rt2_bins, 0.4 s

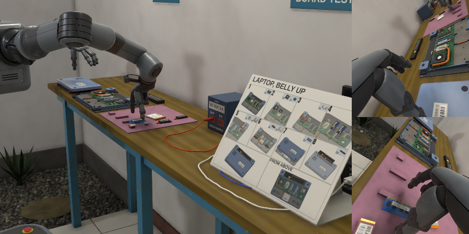R 450 -341 39, 0 -1 -100, 34 94 -1, 53, tips 17 0 124, 28 95 125, 6 44 75, -13 40 67. L 590 319 124, 11 -24 -97, -38 89 -26, 96, tips 17 13 122, 29 -106 123, 6 -107 125, -18 -107 121. Base. Camera -518 -1682 490, 63 73 -27, 76 -65 0

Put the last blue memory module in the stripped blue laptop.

0 132 122 135 129 129 130 68 128 123 126 129 132 127 128 128 128 128 128 128 128 128 128 128 128 128 0 128 128 128 128 128 128 128 128 128 128 128 128 128 128 128
